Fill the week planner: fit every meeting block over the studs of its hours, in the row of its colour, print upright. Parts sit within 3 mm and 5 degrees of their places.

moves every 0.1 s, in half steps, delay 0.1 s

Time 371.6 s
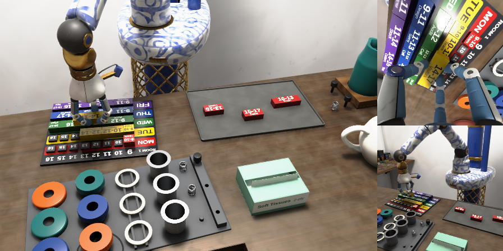C541 R436652435499600508516508402029t500466646i513509645m485509646e469544491

R418524482
R443524489
R467518494
R487512497
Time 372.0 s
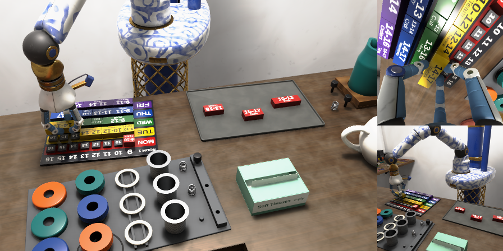C541 R419657432499600508516508402029t500466646i513509645m485509646e458552485

R498508499
hold
R500500500
R500500500
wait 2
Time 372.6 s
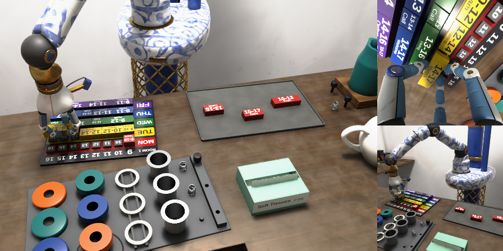C541 R418659431498600508516508402029t500466646i513509645m485509646e457554485

hold
R502506501498500503500
R502514501496500505500
R502516501
R503514500
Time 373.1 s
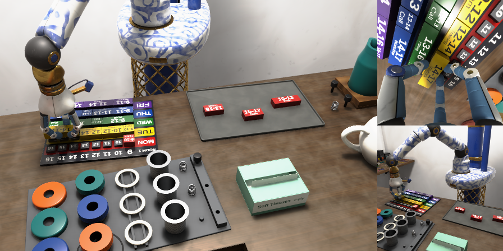C541 R418661432496600506516507401029t500466646i513509645m485509646e458554485

R503510500
R502506501
R500504500
R500504500
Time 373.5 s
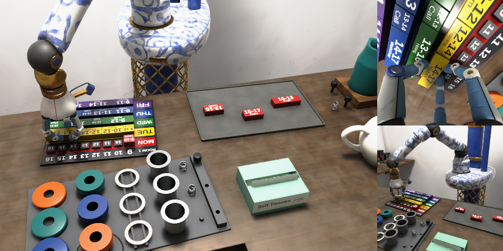C541 R419663432496600506516507401029t500466646i513509645m485509646e458555484

hold
hold
hold
Rt500496502i506503499m494504500
Rt500495503m494503499
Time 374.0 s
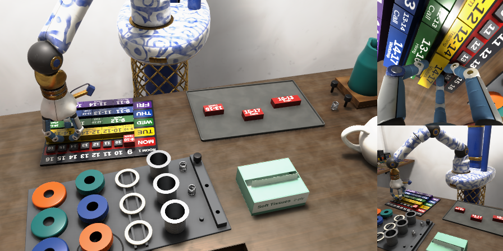C541 R419664431496600506516507401029t500466646i513509645m485509646e458555484

Rt500494503i506503499m494503499
Rt500494502i506503500m497502500
Rt500494501i502502501m500500501
Rt500494499i500501501
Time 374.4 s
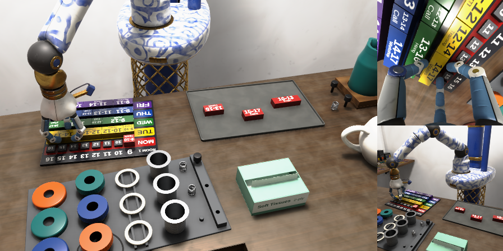C541 R419663431496600506516507401040t500464648i520512644m479512646e458555484

Rt500495498i499500501
Rt500495497i499499500
Rt500496498
Rt500498500
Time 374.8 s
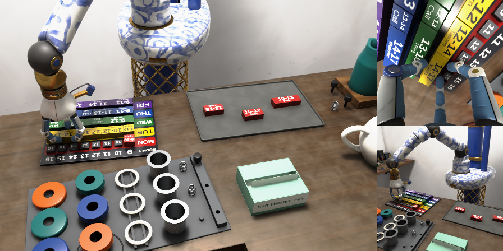C541 R419664431496600506516507401040t500463644i520513645m480511646e458555484

Rt500500503
Rt500501504
R500498500
R500488500
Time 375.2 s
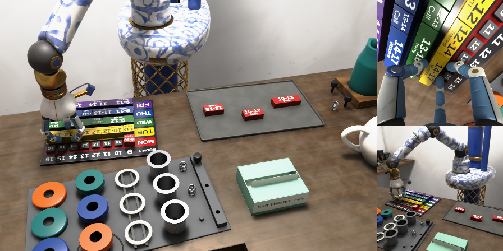C541 R419663431496600506516507401038t500465647i520512645m480511646e458555484

R502474501
R506462502500496500500
R516460505500490500500i500499501
R549470515500474500500
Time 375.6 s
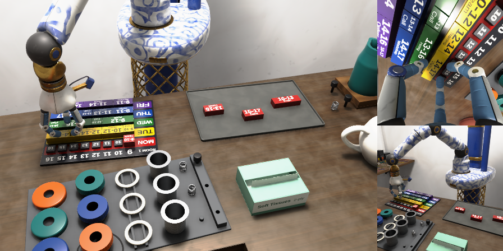C541 R420657432496600506518507402039t500464648i520512645m480511646e459552486

R583482527500454500500
R607490535502438501500
R620496541503430500500
R625498542503428500500e552460538
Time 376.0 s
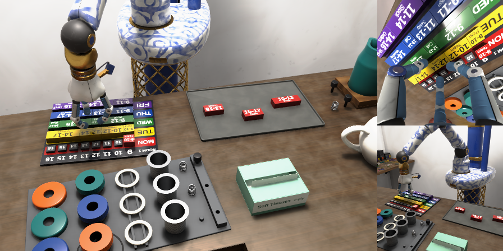C541 R439654438494600504554507416039t500464648i520512646m480511646e467542492

R626500543503426500500e552466538
R628500541503428500500
R628498541501428498500
R628498541501426498500
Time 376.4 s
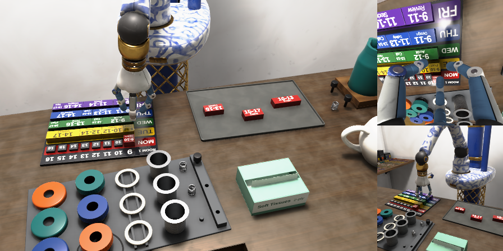C541 R464654445492600501587508452039t500464648i520512646m480511646e478534501

R625500542503426500500
R626500543503428500500
R626500543503428500500
R625500542501428498500
